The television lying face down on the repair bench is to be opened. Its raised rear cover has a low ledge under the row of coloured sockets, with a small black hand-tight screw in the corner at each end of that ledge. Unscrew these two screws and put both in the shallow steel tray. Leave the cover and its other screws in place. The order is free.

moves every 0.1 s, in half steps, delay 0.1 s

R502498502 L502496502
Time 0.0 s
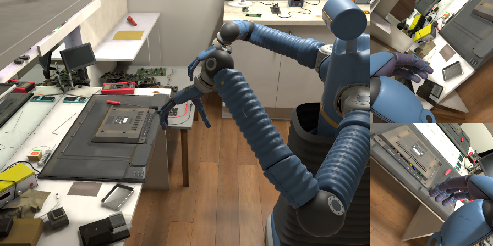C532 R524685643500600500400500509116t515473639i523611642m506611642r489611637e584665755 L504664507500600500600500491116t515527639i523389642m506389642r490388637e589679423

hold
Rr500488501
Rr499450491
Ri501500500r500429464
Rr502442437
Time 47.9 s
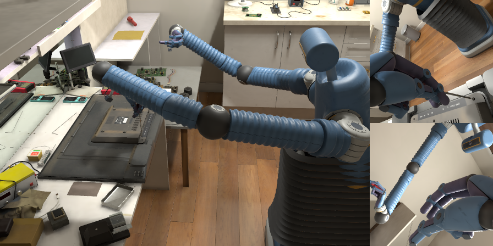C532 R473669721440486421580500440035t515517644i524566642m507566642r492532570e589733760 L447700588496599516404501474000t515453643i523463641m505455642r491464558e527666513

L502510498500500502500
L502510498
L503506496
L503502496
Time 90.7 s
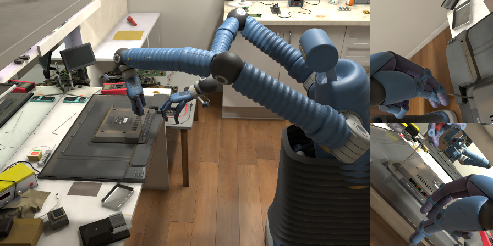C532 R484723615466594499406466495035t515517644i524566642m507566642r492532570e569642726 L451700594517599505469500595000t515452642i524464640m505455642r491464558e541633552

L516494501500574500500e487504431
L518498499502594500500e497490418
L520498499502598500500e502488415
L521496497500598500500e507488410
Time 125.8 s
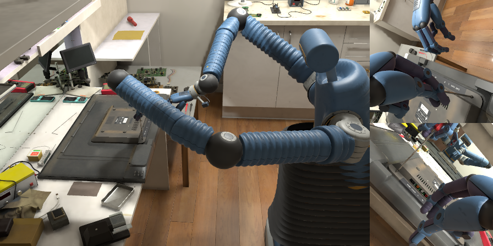C532 R484723615466594499406466495035t515517644i524566642m507566642r492532570e569641726 L450702584483598507460500408000t516450642i524464640m506454642r491464558e536672481

L523506496500402502500e545452435
R502496500 L522506502500406500500e544440455
L517506505500412500500e536430482
L517504507500416500500e533422499
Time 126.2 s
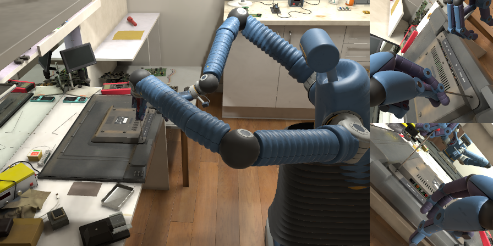C532 R484723615466594499406466495035t515517644i524566642m507566642r492532570e569641726 L453702584482598495526500403000t516449642i524464640m506454642r491464558e545658471

R502498502 L517504509498416500500e527418519
L514504511498416500500e520416538
R502496502 L514504512498416500500e515416555
L514504514498414500500e508420574
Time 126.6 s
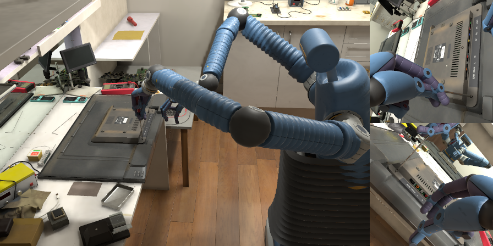C532 R484723615466594499406466495035t515517644i524566642m507566642r492532570e569641726 L456702585489598486575500434000t516449642i524464640m506454642r491464558e551640476

L512504516498408500500e501428591
L507504519496402499500e489446606
R502496500 L503504521496396499500e469478610
L499504520496394499500e464492620
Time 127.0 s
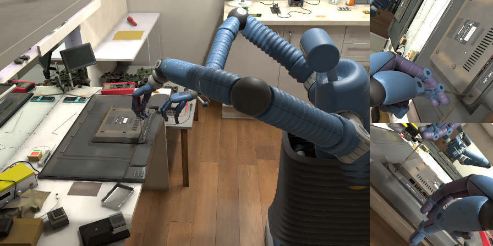C532 R484723615466594499406466495035t515517644i524566642m507566642r492532570e569641726 L458702588500598482600499497000t516449642i524464640m506454642r491464558e550628494

L497504518498392498500e466492632
L495504517498392498500e467500634
L491504517496392497500e464518630
L488504512496392497500e461534623
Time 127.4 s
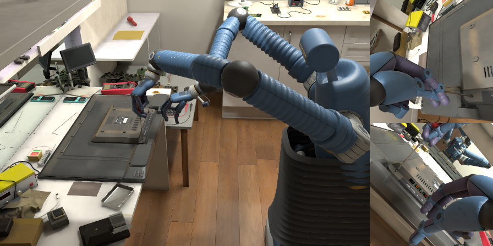C532 R484723615466594499406466495035t515517644i524566642m507566642r492532570e569641726 L457701592513598488574498567000t516449642i524464640m506454642r491464558e545627518

L486504510496392497500e463546613
L485504506498392498500e461558601
L484504501498392498500e463566591
L486506498498404498500e480542594
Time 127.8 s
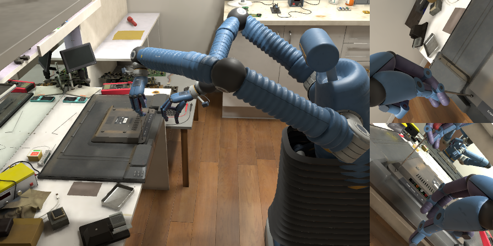C532 R484723615466594499406466496035t515517644i524566642m507566642r492532570e569641726 L453701594519598500507499600000t516450642i524464640m506454642r491464558e539635537

L490506496498422498500e501516602
L496504497500450498500e505508580
L500504498500478498500
hold
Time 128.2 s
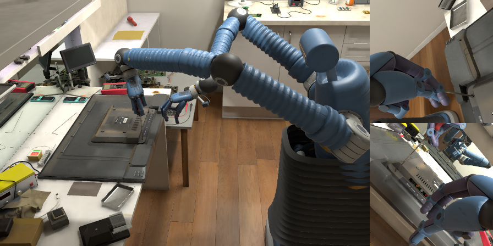C532 R484723615466594499406466496035t515517644i524566642m507566642r492532570e569641726 L451702595518598507469499595000t516450642i524464640m506454642r491464558e540634550

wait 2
L504502499
hold
L502500498
hold
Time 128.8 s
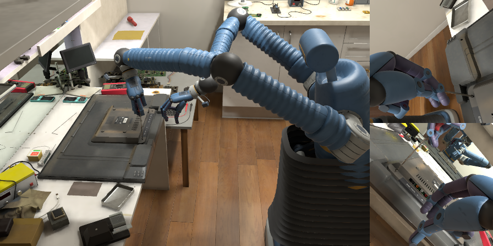C532 R484723615466594499406466495035t515517644i524566642m507566642r492532570e569641726 L451702595518598506469499595000t516450642i524464640m506454642r491464558e540634550

L502500498
L500500500e493518517
Le493518519
L500500498
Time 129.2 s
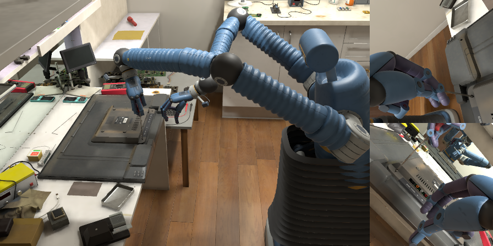C532 R484723615466594499406466495035t515517644i524566642m507566642r492532570e569641726 L451701595518598507469499595000t516449642i524464640m506454642r491464558e541634552

L500500498
L498500498
hold
L500498498
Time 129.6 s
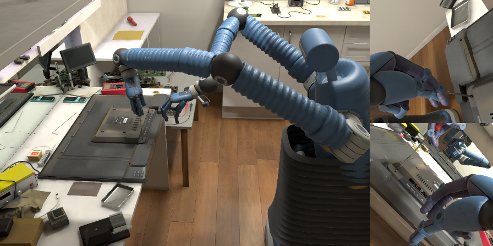C532 R484723615466594499406466495035t515517644i524566642m507566642r492532570e569641726 L450702595519598507469500595000t516450642i524464640m506454642r491464558e540635552

L502496498
L502494498e497510516
L502492498
L504488499
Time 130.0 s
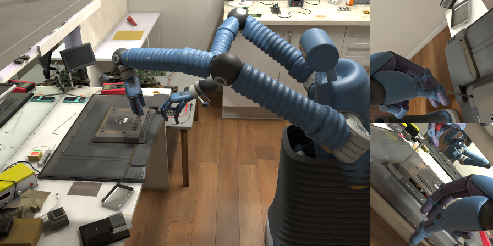C532 R484723615466594499406466495035t515517644i524566642m507566642r492532570e569641726 L450701595519598507469500595000t516450642i524464640m506454642r491464558e541634553

L504484499500500502500e500508514
L505480497e499506516
L504484499e497510516
hold
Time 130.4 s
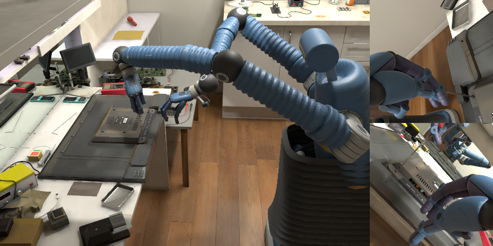C532 R484723615466594499406466495035t515517644i524566642m507566642r492532570e569641726 L451699595518598506469499595000t516450642i524464640m506454642r491464558e542632554

L501496496
hold
hold
hold
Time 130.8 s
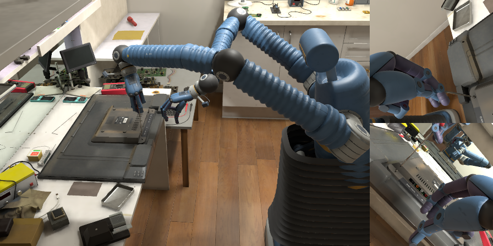C532 R484723615466594499406466495035t515517644i524566642m507566642r492532570e569641726 L451698595518598506469499595000t516450642i524464640m506454642r491464558e542632554

L510498500500538500500e489508468
L518500501500578498500e487504421
L523496498502598500500e489498397
L521494495502600502500e503484407
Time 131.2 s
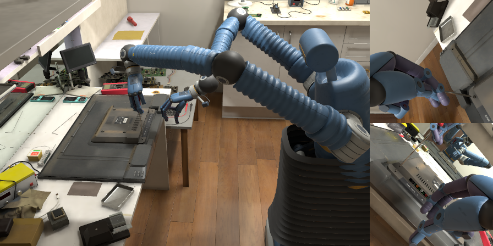C532 R484723615466594499406466495035t515517644i524566642m507566642r492532570e569641726 L453699594520598498513499599000t516450642i524464640m506454642r491464558e542630540

L521496493502598502500e504492403
L521496493500598500500e505498399
L516500487500598500500e509500398
L515496484502598500500e515498397
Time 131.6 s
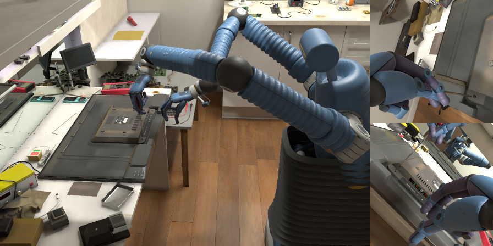C532 R484723615466594499406466495035t515517644i524566642m507566642r492532570e569641726 L456698593513598485575500566000t516450642i524464640m506454642r491464558e545627519

L513498482502598500500e514512391
L510498479502598500500e511526386
L506502479502598500500e507540388
L502500478502598498500e504552389
